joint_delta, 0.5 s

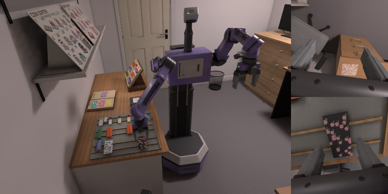R joints 115 -9 -41 90 72 -59 -43, 506 -435 67, 0 0 -100, -2 100 0, 66. L joints 144 -4 15 54 30 -109 49, 588 139 410, 0 0 -100, 0 100 0, 94. Torso joints 738. Base. Camera 1396 -439 884, -86 5 -51, 11 99 -8

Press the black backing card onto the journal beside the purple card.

R467514517486504534483496
